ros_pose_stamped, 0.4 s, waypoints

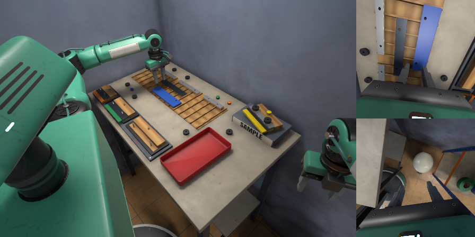R 604 -151 120, 0 -1 -100, 70 -71 1, 61. L 440 625 81, -1 0 -100, -96 -26 1, 34. Base. Camera 216 -269 652, 23 69 -68, 92 -39 -9
right_pose: {position: {x: 0.6044, y: -0.1506, z: 0.1197}, orientation: {x: 0.926, y: 0.378, z: -0.002, w: 0.004}}
right_gripper: {position: 0.0606}
left_pose: {position: {x: 0.4397, y: 0.6255, z: 0.0806}, orientation: {x: 0.795, y: -0.607, z: -0.003, w: 0.002}}
left_gripper: {position: 0.0339}
base: {forward: 0.0000, left: 0.0000, turn_left: 0.000}

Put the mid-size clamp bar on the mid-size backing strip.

right_pose: {position: {x: 0.6046, y: -0.1509, z: 0.1196}, orientation: {x: 0.926, y: 0.378, z: -0.002, w: 0.004}}
left_pose: {position: {x: 0.5759, y: 0.5777, z: 0.0701}, orientation: {x: 0.794, y: -0.608, z: -0.001, w: 0.000}}
left_gripper: {position: 0.0309}
